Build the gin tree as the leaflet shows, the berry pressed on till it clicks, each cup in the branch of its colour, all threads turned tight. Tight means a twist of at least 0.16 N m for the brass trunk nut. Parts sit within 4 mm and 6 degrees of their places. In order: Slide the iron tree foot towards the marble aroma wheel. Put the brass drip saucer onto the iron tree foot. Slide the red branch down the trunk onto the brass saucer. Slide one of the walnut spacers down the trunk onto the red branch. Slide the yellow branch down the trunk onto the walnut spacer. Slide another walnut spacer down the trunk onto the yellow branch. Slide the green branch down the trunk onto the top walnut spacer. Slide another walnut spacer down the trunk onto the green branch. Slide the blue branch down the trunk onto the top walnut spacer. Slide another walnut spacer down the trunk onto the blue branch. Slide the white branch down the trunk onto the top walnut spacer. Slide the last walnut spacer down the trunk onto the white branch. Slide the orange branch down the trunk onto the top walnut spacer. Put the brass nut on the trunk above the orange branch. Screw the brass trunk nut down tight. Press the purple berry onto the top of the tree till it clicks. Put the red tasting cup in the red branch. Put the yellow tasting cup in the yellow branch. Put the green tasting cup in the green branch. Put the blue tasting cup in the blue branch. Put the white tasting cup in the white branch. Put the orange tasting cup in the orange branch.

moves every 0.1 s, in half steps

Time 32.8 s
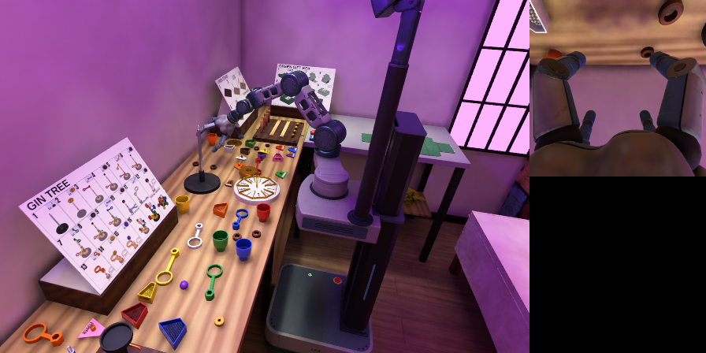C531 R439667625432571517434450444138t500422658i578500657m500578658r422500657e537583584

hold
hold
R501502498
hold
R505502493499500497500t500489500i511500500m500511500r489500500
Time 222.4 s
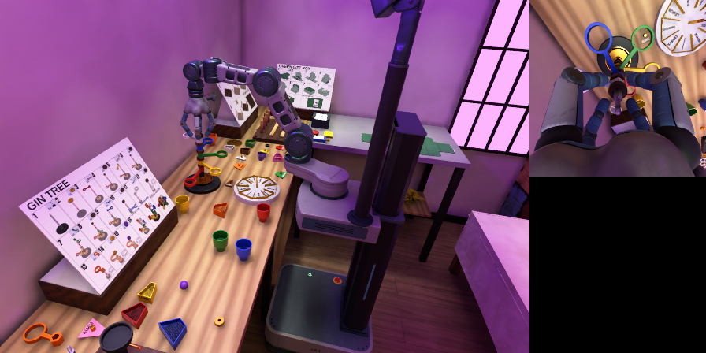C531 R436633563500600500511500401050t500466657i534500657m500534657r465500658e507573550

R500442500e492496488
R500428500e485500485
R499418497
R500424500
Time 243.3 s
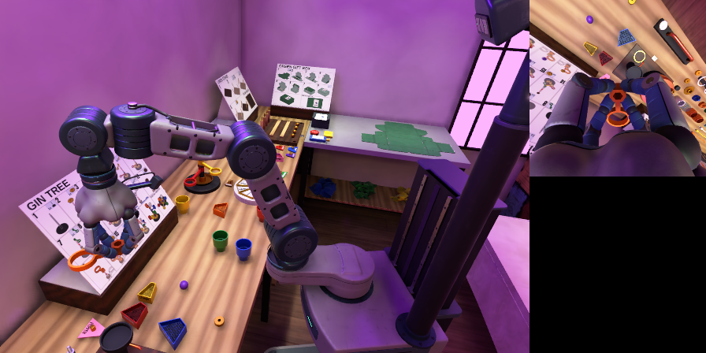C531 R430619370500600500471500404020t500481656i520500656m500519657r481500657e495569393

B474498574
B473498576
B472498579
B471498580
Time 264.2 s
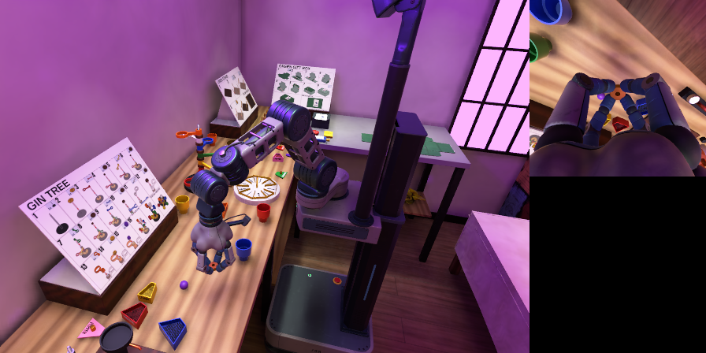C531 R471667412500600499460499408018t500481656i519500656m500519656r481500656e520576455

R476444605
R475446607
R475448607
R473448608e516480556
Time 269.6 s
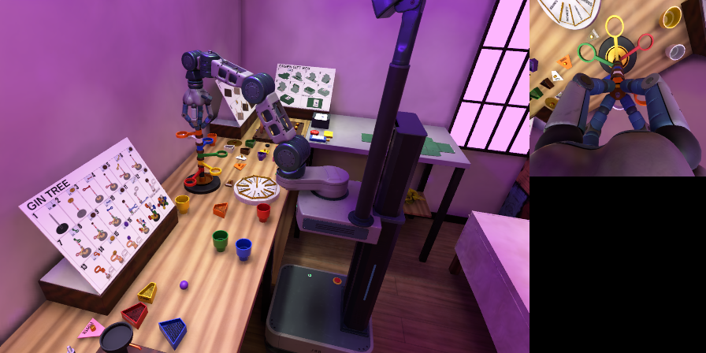C531 R436625563500600500400500506018t500481656i519500656m500519656r481500656e499575531

R500502500500608500500i469498480r532498479
R500502500500608500500i469498480r532498479e492510492
R500502500500608500500i469498479m499468478r532498479
R500502500500610500500i469498479m499468478r532498479
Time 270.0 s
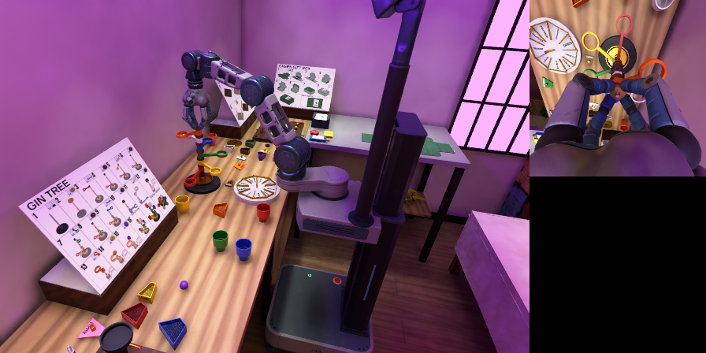C531 R436625563500600500442499582018t500481656i519500656m500519656r481500656e498577529

R500502500500610500500i469498480r532498479
R500502500500608500500i469498480r532498479
R500502500500608500500i469498480r532498479
R500502500500610500500i469498480m499468479r532498479
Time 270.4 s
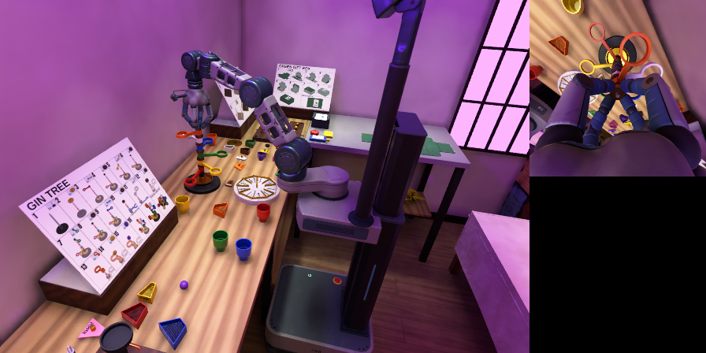C531 R436625563500600500518500598018t500481656i519500656m500519656r481500656e497578529

R500502500500610500500i469498479m499468478r532498479
R500502500500608500500i469498479m499468478r532498479
R500502500500608500500i469498479m499468478r532498479
R500502500500608500500i469498480m499468479r532498479
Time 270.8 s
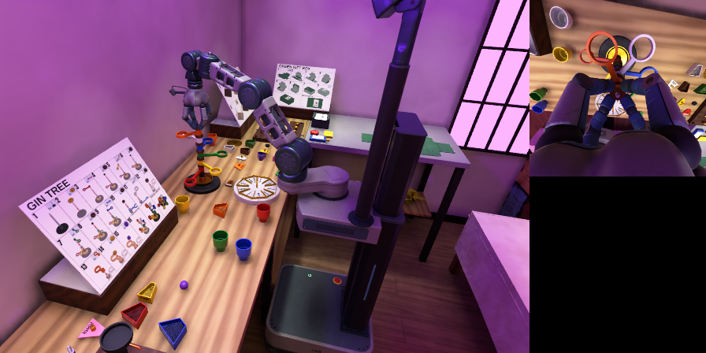C531 R436625563500600500583500555018t500481656i519500656m500519656r481500656e496579528

R500502500500610500500i469497480m499468479r532497479
R500502500500610500500i469497479m499468478r532497479
R500502500500584500500i469497479m499468478r532497479
R500502500500542500500i469497479m499468478r532497479
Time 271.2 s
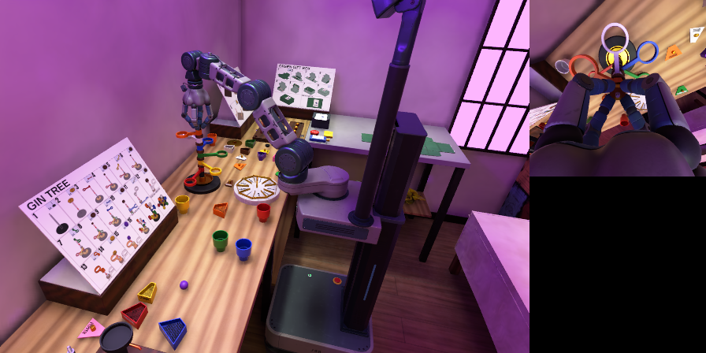C531 R436625563500600500600500492018t500481656i519500656m500519656r481500656e495580528

Ri469497480m499468479r532497479
Ri469497480m499468479r532497479
Ri469497480m499468479r532497479
Rt500515492i476498485m499475485r525498485
Rt500505498i491499496m500491496r509499496
Rt500499500i501500500m500501500r499500500
Rt500497500i503500500m500503500r497500500
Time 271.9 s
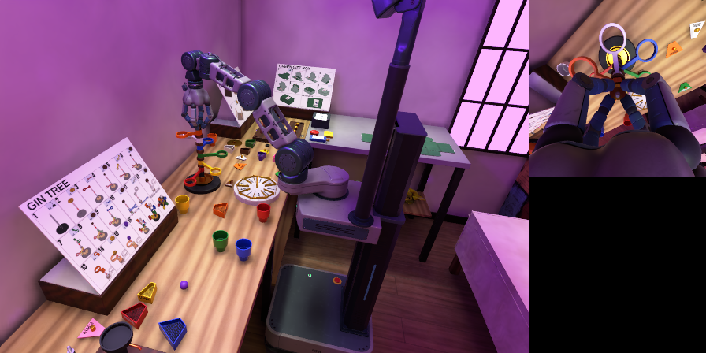C531 R436625563500600500599500490022t500480657i520500657m500520657r479500657e495580528

Rt500495500i505500500m500505500r495500500
Rt500488500i512500500m500512500r488500500
Rt500489501
Rt500493501i508500501m500508501r492500501
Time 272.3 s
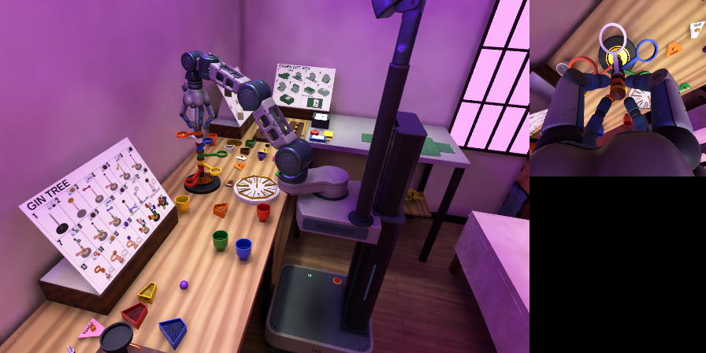C531 R436626563500600500599500490044t500468657i531500657m500531657r469500657e495581528

hold
hold
R500500500500492500500
R500500500500456500500
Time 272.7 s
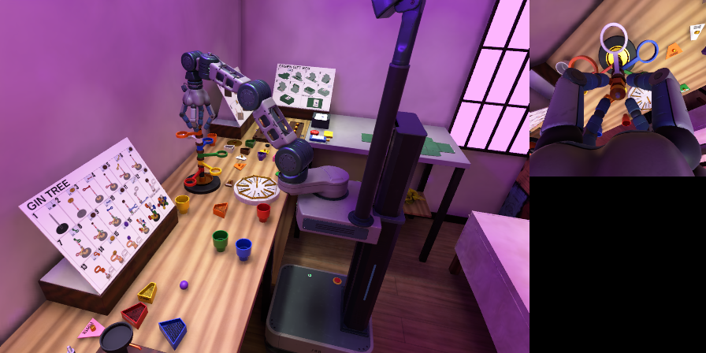C531 R436626563500600500600500496046t500467657i533500657m500533657r467500658e495580528

R500500500500414500500e501500498
R500500500500394500500
R501500498500390500500
R500500500500390500500
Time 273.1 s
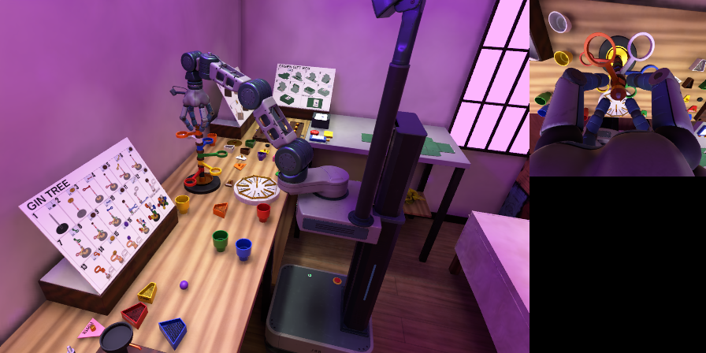C531 R436626563500600500575500566046t500467657i533500657m500533657r467500658e496580528

R499500502500390500500
R500500500500390500500e501496503
R500500500500390500500
R501498498500388500500
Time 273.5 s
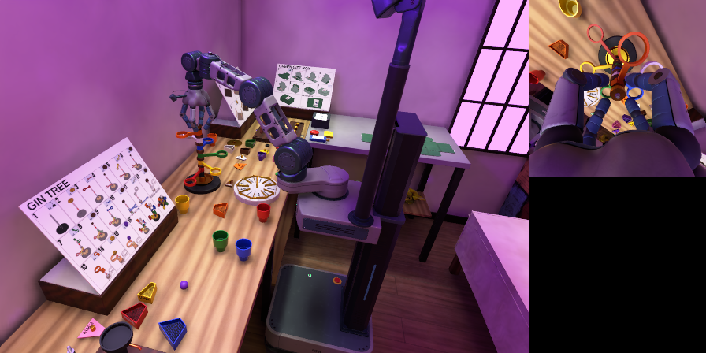C531 R436626563500600501503499600046t500467657i533500657m500533657r467500658e497578528

R502498501498388499500
R501500503498390499500
R499500502500390500500
R500500500500390500500e502498501
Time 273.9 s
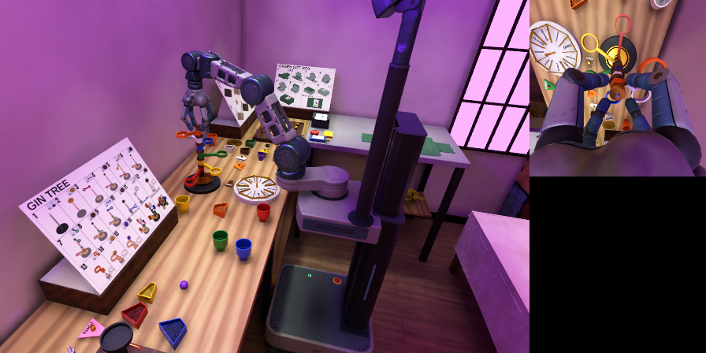C531 R436625563500600500437500578046t500467657i533500657m500533657r467500658e498576530

R500500500500390500500
R499500497500390500500
R500500500500390500500
R501500503500390500500
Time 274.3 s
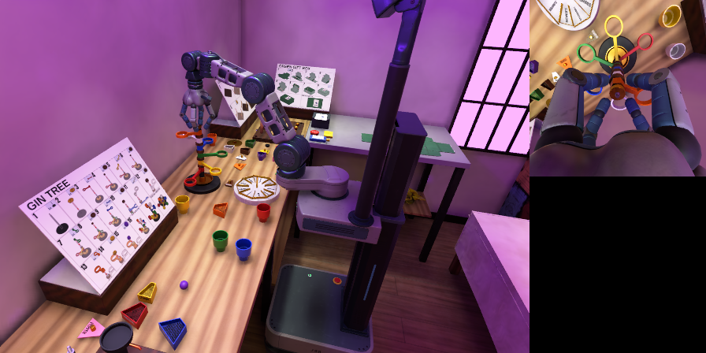C531 R436625563500600500400500498046t500467657i533500657m500533657r467500658e499575530

R500500500500390500500
R500500500500390500500
R502500501500390500500e503496503
R500500500500390500500
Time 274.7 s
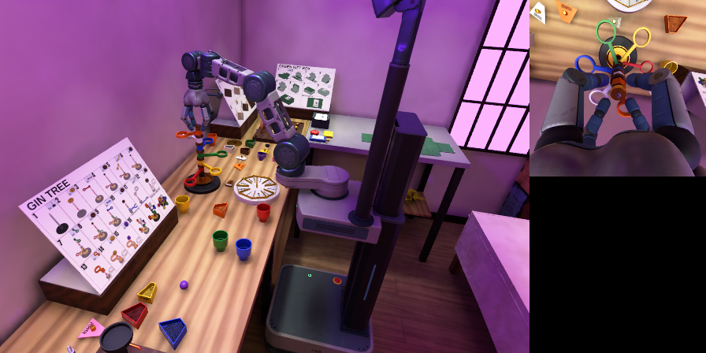C531 R436625564500600500433500426046t500467657i533500657m500533657r467500658e500574532

R499500497500390500500
R500500500500388500500e505496509
R501500503500390500500
R501500498500390500500e502498505
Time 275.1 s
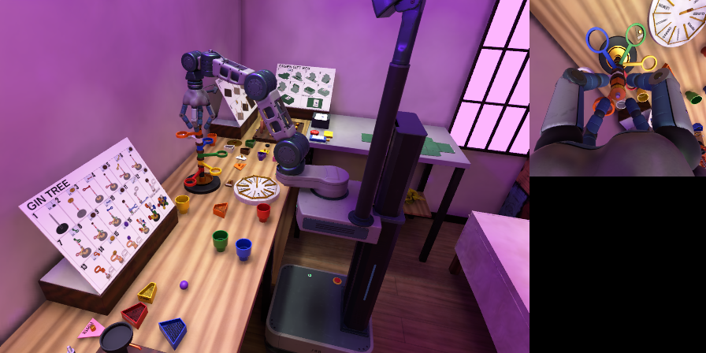C531 R436626563500600500508500400046t500467657i533500657m500533657r467500658e501573534

R500500500500398500500
R500500500500436500500
R502500501500476500500
hold
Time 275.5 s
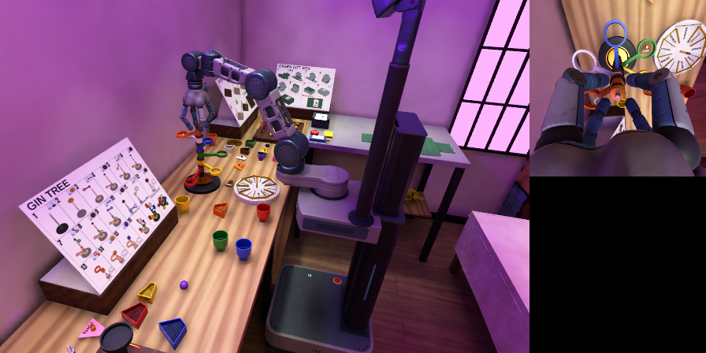C531 R436626563500600500546500411046t500467657i533500657m500533657r467500658e501573535

R500500500
hold
Rt500512500i488500500m500488500r512500500
hold
Rt500512500i488500500m500488500r513500500
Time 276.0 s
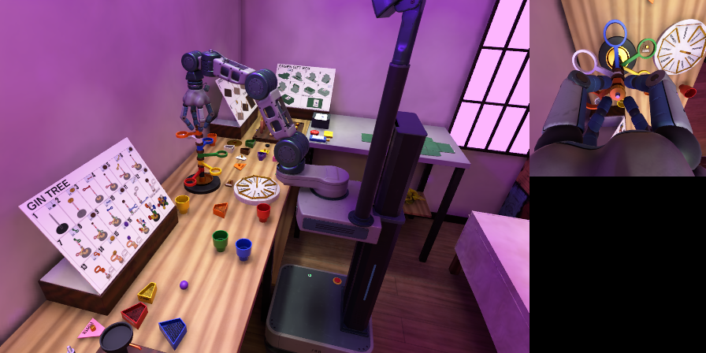C531 R436626563500600500546500411030t500476658i525500658m500525658r475500658e501573535

Rt500503499i494500498m500494498r506500498
Rt500510495i485500492m500485492r515500492
Rt500518490i474500484m500474484r526500484
R500500500500518500500t500522487i468500479m500468479r532500479
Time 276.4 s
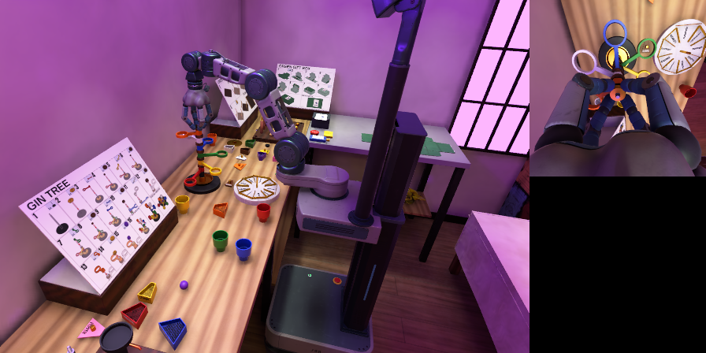C531 R436626563500600500546500411020t500481656i519500656m500519656r481500656e501573535

R500498500502550501500i469500480m500469480e489510485
R500498500503574499500
R500498500500592500500
R500498500500604500500
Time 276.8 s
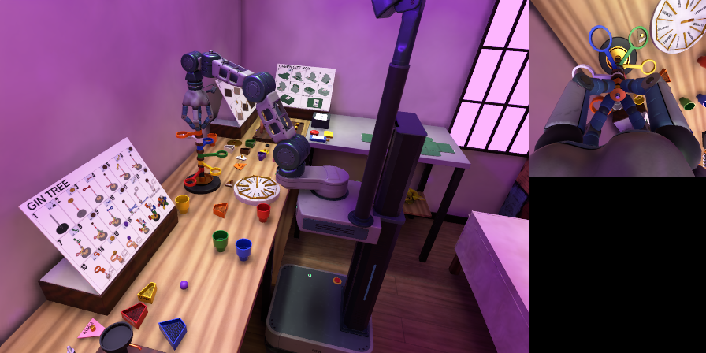C531 R436626563501600501498501400018t500481656i519500656m500519656r481500656e499574532

R500498500500610500500
R500498500500610500500e488512486
R500498500500610500500
R500498500501610498500
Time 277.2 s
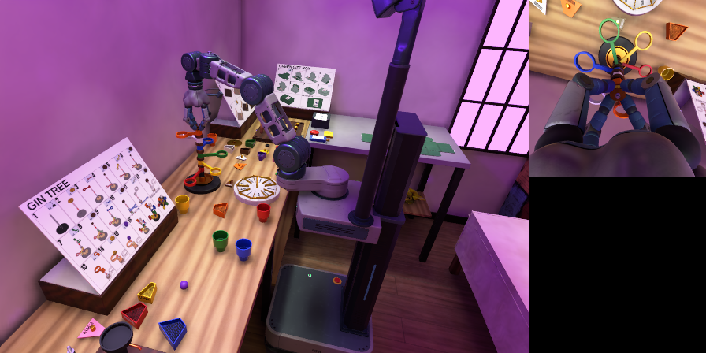C531 R436626563501600500434500425018t500481656i519500656m500519656r481500656e498576530

R500498500500610500500
R500498500500610500500
R500498500500610500500
R500498500500610500500
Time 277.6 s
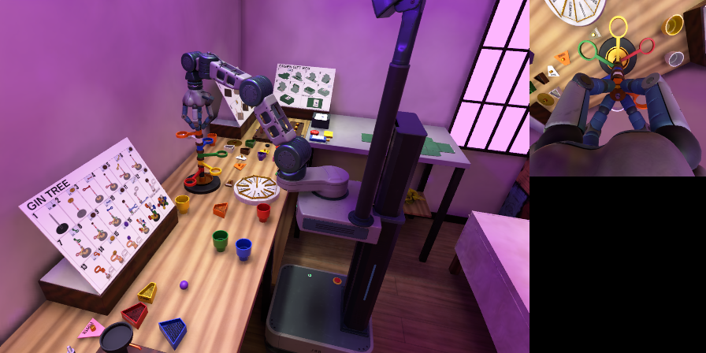C531 R436626563501600499400501507018t500481656i519500656m500519656r481500656e497577529

R500498500500610500500e496506494
R500498500500612500500
R500498500500612500500
R500498500500610500500
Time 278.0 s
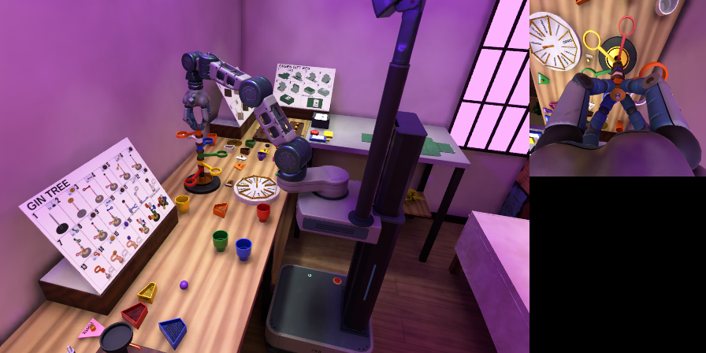C531 R436626563500600499437500577018t500481656i519500656m500519656r481500656e497577528

R500498500500610500500
R500498500500610500500e499504497
R500498500500610500500
R500498500500612500500
